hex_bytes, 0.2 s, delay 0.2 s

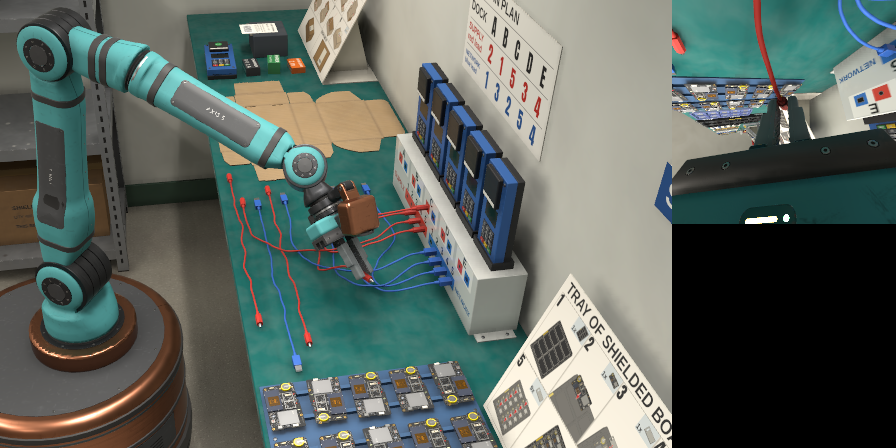R 81 979 1252, 51 67 -54, 73 0 68, 12. Base. Camera 1098, 2 57 82, 100 -3 0

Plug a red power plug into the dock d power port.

79D92A7BE68D8096D1FED800800800
